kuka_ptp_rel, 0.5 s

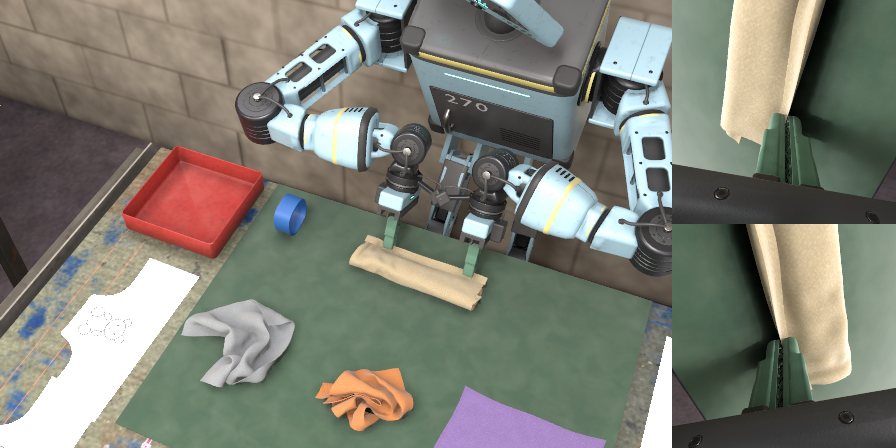R joints 106 30 -90 132 52 -97 10, 423 -87 880, 44 0 -90, 90 -1 44, 2. L joints 103 29 -87 131 52 -100 7, 425 82 884, 44 0 -90, -90 0 -44, 2. Torso joints 393. Base. Camera 1405 322 2158, -58 -31 -75, -44 90 -3

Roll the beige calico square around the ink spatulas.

R: PTP_REL {A1 -0.22, A2 -0.01, A3 -0.23, A4 -0.63, A5 -0.42, A6 0.48, A7 -0.41}
R: GRIP(3.4)
L: PTP_REL {A1 -0.25, A2 0.05, A3 -0.23, A4 -0.40, A5 -0.44, A6 0.39, A7 -0.29}
L: GRIP(4.4)
